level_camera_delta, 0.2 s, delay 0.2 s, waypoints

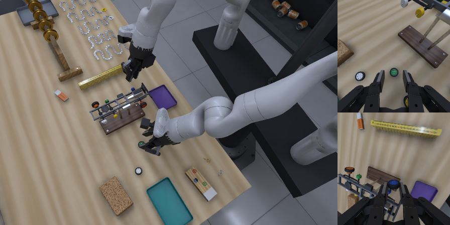R -83 677 521, -28 95 -17, 62 31 72, 25. L -24 760 303, -61 79 10, 16 0 99, 40. Camera 828, 6 88 48, 100 -7 0

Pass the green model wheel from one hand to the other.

R495519480500528485475 L500500500
